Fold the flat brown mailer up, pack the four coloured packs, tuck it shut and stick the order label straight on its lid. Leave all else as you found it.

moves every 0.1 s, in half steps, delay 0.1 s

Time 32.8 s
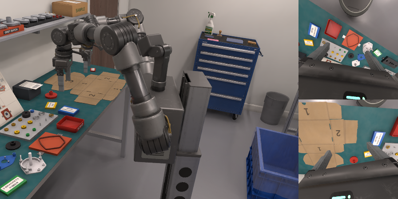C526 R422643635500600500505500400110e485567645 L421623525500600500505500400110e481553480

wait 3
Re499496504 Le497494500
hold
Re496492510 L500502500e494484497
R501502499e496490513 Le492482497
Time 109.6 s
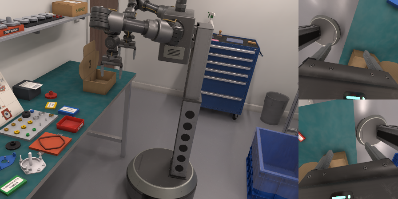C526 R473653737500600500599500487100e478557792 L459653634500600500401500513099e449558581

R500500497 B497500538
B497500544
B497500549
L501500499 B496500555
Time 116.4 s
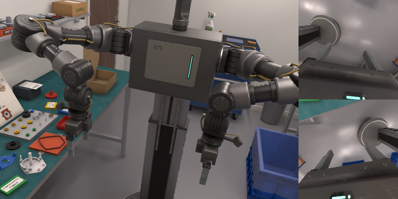C526 R450654457500600501526499597100e404558483 L566653436500600500475500403099e619558421

R395504463e464500546
R393504458e472500538
R393504461
R393502461
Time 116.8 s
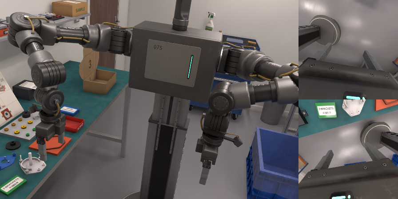C526 R428655449500600501526499597100e396559492 L566653437500600500475500403099e619558421

R395502463
R406504466
R421504470
R442502478
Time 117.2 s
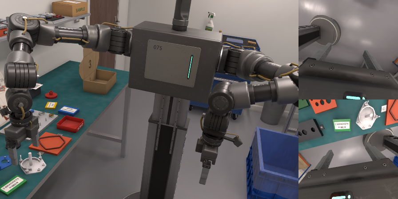C526 R407655442500600501526499597100e394560495 L566653437500600500475500403099e619558421

R464500485
R485500493
R496500499
hold
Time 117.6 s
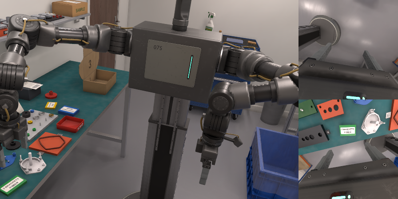C526 R401656439500600500525500597100e395561494 L566653437500600500475500403099e619558421

hold
R497502500500490500500
R496506501500478500500e503492497
R494512503500462500500e499502501
R490516504500444500482e494514506
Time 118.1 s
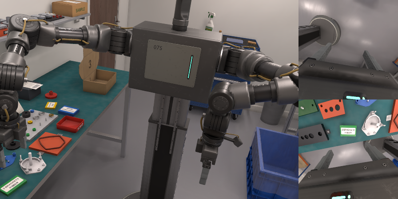C526 R400656439500600500519500598100e395560494 L566653437500600500475500403099e619558421

R487522507500428500500
R484526507500418500500e494518506
R484528507499414499500
R484530507499414499500e496520504
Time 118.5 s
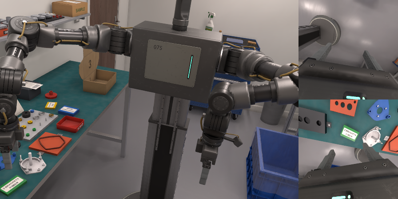C526 R398660440500600500472499596081e394563495 L566653437500600500475500403099e619558421

R484536507500416500500e494524503
R486540505500424500500
R489546505500440500500
R493546504500456500500
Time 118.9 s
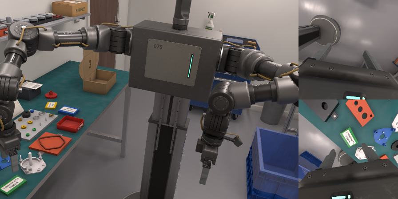C526 R395667442500600500424500565082e393568495 L566653436500600500475500403099e619557421

R496538501499472499500e500530500
R499526501499486499500e497526503
R497514503499494501500e498516507
hold
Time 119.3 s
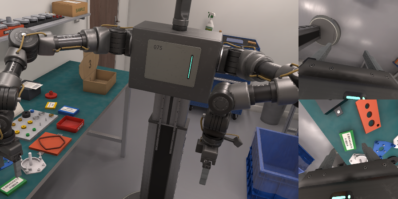C526 R393676442501600500411501546082e394573494 L566653437500600500475500403099e619558421

R500500500500500500500
hold
hold
R501528501500500500497
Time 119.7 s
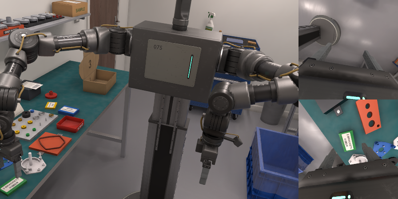C526 R393676442501600500411500545082e394574494 L566653437500600500475500403099e619558421

R503554503
R503570506500498500497
R501566501
R500556503499498501497
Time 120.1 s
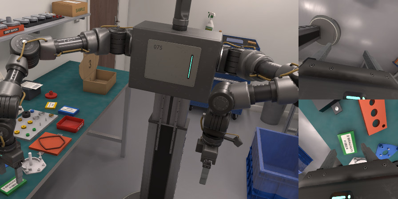C526 R394685443501600500410501544076e395579493 L566653437500600500475500403099e619558421

R501540501
R501520501
R500506500500500500500
hold
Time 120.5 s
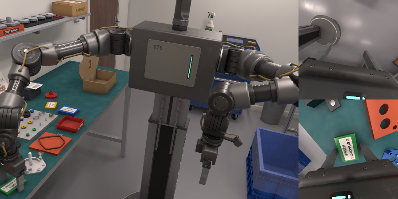C526 R394694443500600500410500544073e397585491 L566653436500600500475500403099e619558421

R500500500500500500497
hold
R500500500500500500497
hold
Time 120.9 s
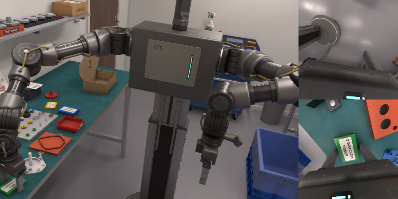C526 R394694443500600500410500544070e397586491 L566653436500600500475500403099e619558421

R501498501500500500497
hold
R500500500500500500497
hold
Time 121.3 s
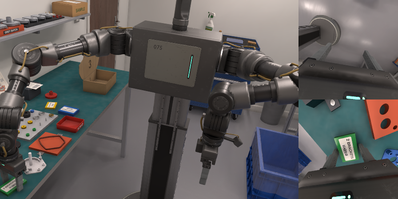C526 R394694443500600500410500544064e397585491 L566653437500600500475500403099e619558421

R500500500500500500497
hold
R500498500500500500497
hold
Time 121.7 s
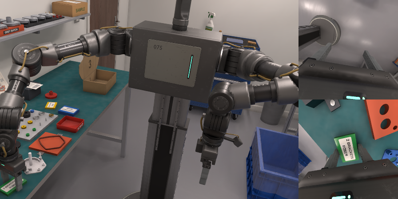C526 R394694443500600500410500544058e397586491 L566653437500600500475500403099e619558421

R500500500500500500497
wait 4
R500486500
R501466501
R507438502500498500500
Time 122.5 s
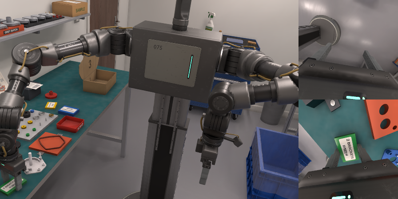C526 R394693443500600500410500544054e397585492 L566653436500600500475500403099e619558421

R513416504500492500500
R531404509500480500500
R551404515500466500500e487428518 Le499500501
R577418520501446501500
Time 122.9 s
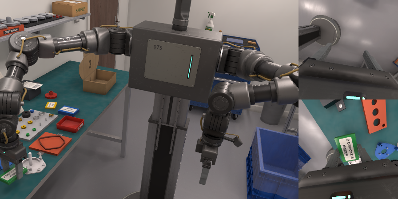C526 R397678444500600499407500538054e393575496 L566653437500600500475500403099e619558421

R597436526503430500500
R615452530501418499500
R625464535501410499500
R632470536501406499500
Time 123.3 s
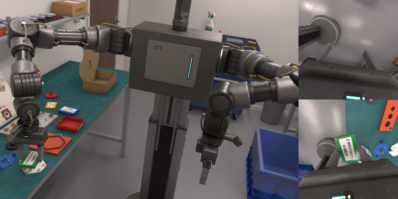C526 R415664448500600500400500493054e393564497 L566653437500600500475500403099e619558421

R632474536501406499500
R635474537501406499500e552470439
R634474535501408499500
R620476532500416500500
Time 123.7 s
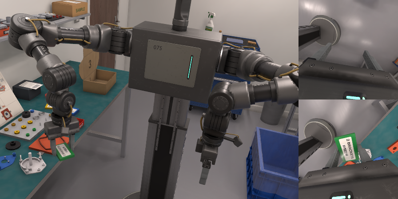C526 R442658456500600500425500434054e400558488 L566653437500600500475500403099e619558421

R603480529501428499500
R576484521501446499500
R548490512501466499500
R523496506500484500500
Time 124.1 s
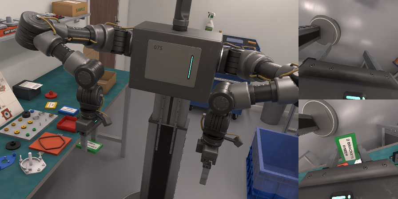C526 R463654461500600500467500405054e412554476 L566653436500600500475500403099e619558421

R508498503
hold
R500500500501500499500
hold
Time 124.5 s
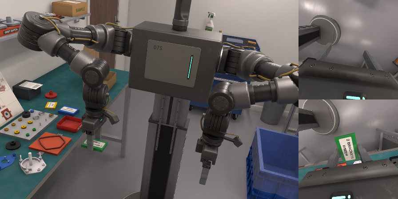C526 R466653462499600500474500403054e415553474 L566653437500600500475500403099e619558421

hold
hold
B498500500
B492500499
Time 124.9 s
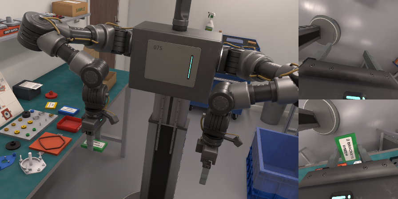C526 R466653462500600501474501403054e414554474 L566653437500600500475500403099e619558421

B482500498
B472500496
R501494510497500500500 B463500494
B456500493
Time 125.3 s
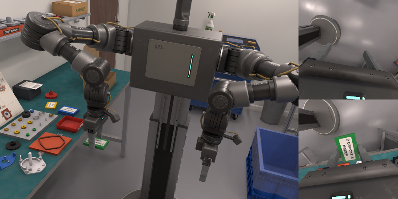C526 R467654469500600501474501403054e416554482 L567653442500600501474501403099e620558428

R501498504 B449500492
B442501492
B438501491
B434501492
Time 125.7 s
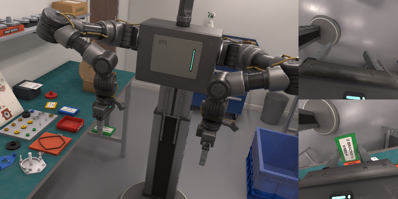C526 R471653492500600500472500404054e420554506 L571653464500600501472501404099e623558447

B432500492
B432501491
B433501490
B434501491
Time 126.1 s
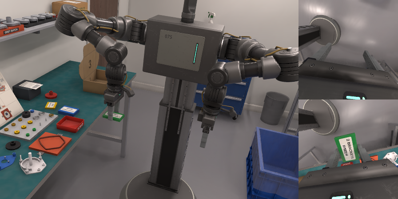C526 R477653523500600500469500405054e427554538 L576653492500600500469500405099e628558473

R499500499 B438500493
B443500493
B448500493
B456500493
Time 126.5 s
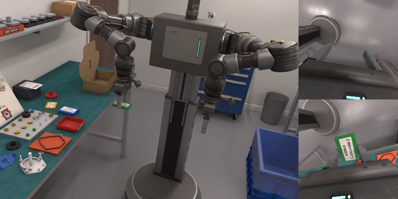C526 R484653551500600500467500406054e434554567 L582653518500600500467500406099e634558498

B463500494
B473500496
B482500497
B491500498
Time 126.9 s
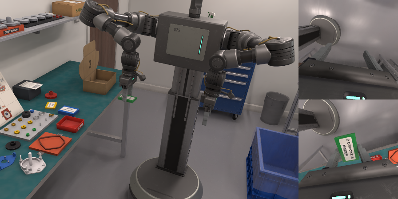C526 R488653569500600500465500406054e438554585 L586652533500600500466500406099e637558512

B495500495
B492500485
B484501470
L498496507 B475501456
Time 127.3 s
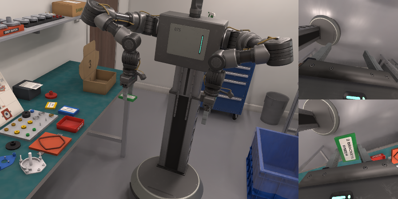C526 R488653572500600500463500407054e438554591 L585653535500600501464501407099e635558514

R498496513 L497494511 B469502446
R500496511 B464502437
B460503431
B458503429
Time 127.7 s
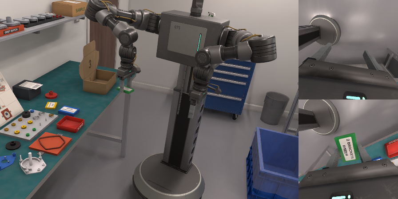C526 R482653600500600500449500414054e437554625 L572653547500600500449500414099e618558518

R501498499 B458503428
B460503431
B463502435
L500500500 B467502443
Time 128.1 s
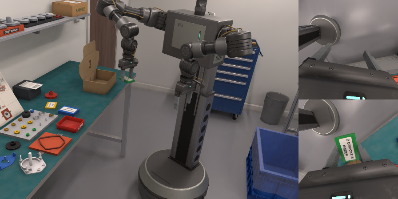C526 R483653637500600500431500427054e443554672 L558653566500600500432500427099e597558527

B473502453
B480501465
R500502494 L500502494 B488501480
B495501491
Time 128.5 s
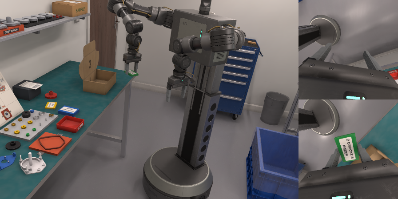C526 R488653662500600499421500438054e454554702 L552652580500600500421500438099e584558536

R499500493 L500502494 B502500492
B506500483
B510500469
B513500457
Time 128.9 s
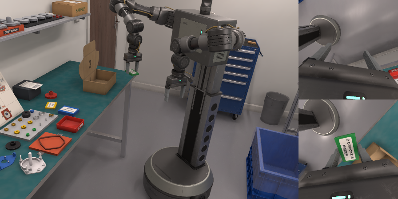C526 R487653664500600500419500441054e455554706 L549653581500600501420500441099e580558536

R497502506 B516500447
L497500503 B519499439
R500500503 B521499432
B523499427
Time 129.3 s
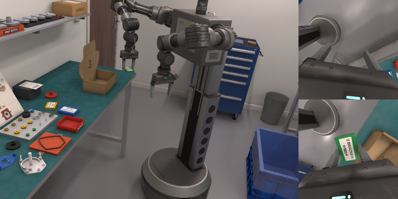C526 R480653678500600500411500454054e454554724 L529653586500600500412500453099e553558537

L499500501 B525499423
B526498419
B525498418
R500500503 B525498420
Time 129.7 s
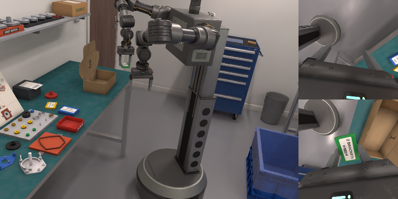C526 R473653699500600500403500474054e458554750 L500653598500600501403500474099e513558545

B524498424
B523498429
B520499436
B518499444
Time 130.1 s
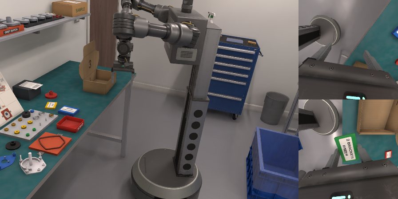C526 R471653722500600500400500497054e468554775 L474653618500600500400500496099e475558563

B515499453
R501498499 B512499464
L503498497 B508499476
R501498496 B504499488
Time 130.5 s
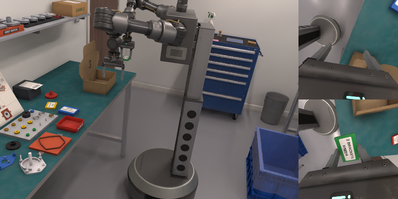C526 R472653737500600500401500512054e477554789 L460653634501600500401501511099e453558579

R500498494 L503500494
hold
hold
hold
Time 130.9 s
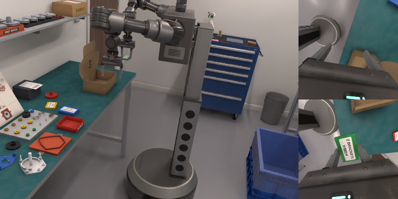C526 R472653738500600500401500514054e478554791 L459653635500600500401500513099e450558581

hold
hold
hold
hold
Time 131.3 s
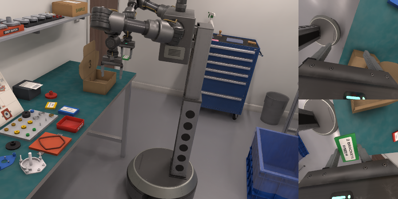C526 R472653738500600500401500514054e478554791 L459653635500600500401500513099e450558581

R493502487 B500500500
R482508473
R466514450
R452518430500502500500
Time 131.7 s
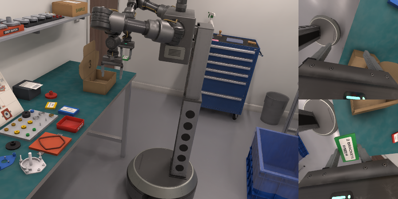C526 R471654736500600500401500514054e476554788 L459653635500600500401500513099e450558581

R438524407
R430528395500502500500
R427530390e458526385
R427530390e467524382
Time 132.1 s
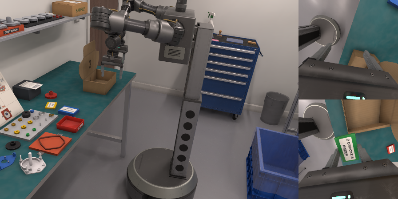C526 R459659719500600500401500515054e467559771 L459653635500600500401500513099e450558581

R426532391500502503500
R430532395
R438532410499502501500
R449530424
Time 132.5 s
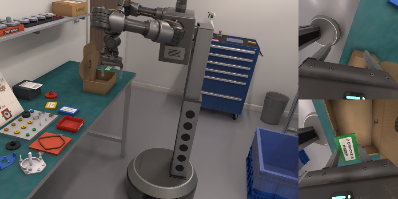C526 R444665697500600500401500516054e462565747 L459653635500600500401500513099e450558581

R463524447
R477516467
R488508487
hold
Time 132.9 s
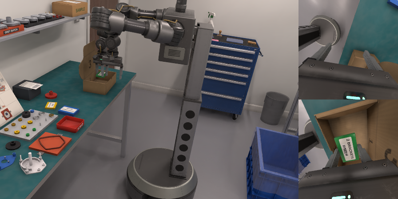C526 R436670684500600500401500516054e462571732 L459653635500600500401500513099e450558581

hold
hold
R500500500
R500514500
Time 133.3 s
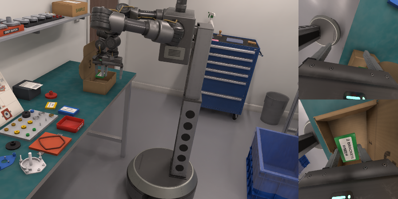C526 R436671684500600500401500516054e462572731 L459653635500600500401500513099e450558581

R501538499500502500500
R503556500
R503562500
R500562500
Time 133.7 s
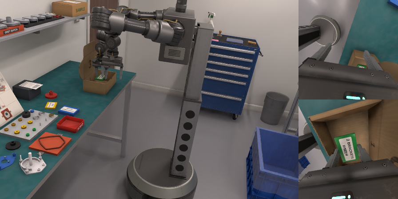C526 R436677684500600500402500517054e462577730 L459653635500600500401500513099e450558581

R500562500
R500554500
R501542501501500501500
R500526500501500501511
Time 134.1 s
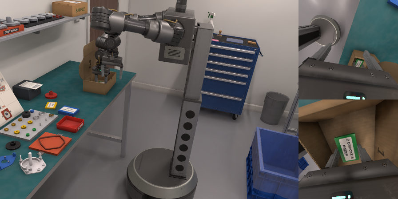C526 R436690684500600500401500517054e463586727 L459653635500600500401500513099e450558581

hold
R501502501500500500500
hold
hold
